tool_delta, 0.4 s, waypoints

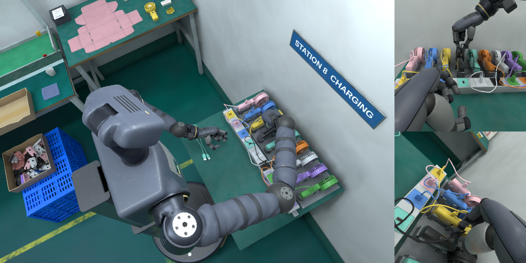R 191 1098 568, 12 99 6, -41 -1 91, 0, tips 14 38 124, 17 54 126, 6 45 63, -10 42 56, -22 41 51. L -32 1117 490, 53 70 -48, -78 17 -60, 11, tips 17 -28 107, 17 -66 108, 6 -43 74, -10 -40 66, -22 -39 59. Base. Camera 1224, -12 88 45, 99 14 0

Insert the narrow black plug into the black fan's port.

R504494519491501513501t502512496i502486495m500500500r500500501l501499501 L500500499t500500500i500500500m500500500r500500500l500500500
